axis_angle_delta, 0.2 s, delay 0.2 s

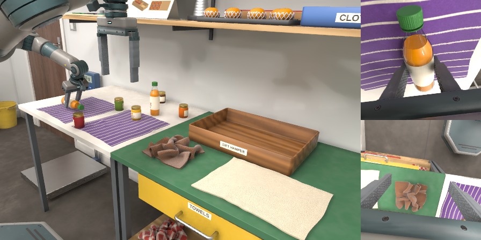R 338 -499 349, 0 0 -100, 0 100 0, 128. L 572 244 32, 1 50 -86, -100 3 0, 51. Base. Camera -195 -1180 529, 72 59 -36, 64 -77 3

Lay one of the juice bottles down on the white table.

right position: 0.0 0.0 0.0; rotation: -0.67 0.74 0.02 0.1
left position: 0.0 -0.1 -0.8; gripper: 4.5
base: 0.0 0.0 0.0
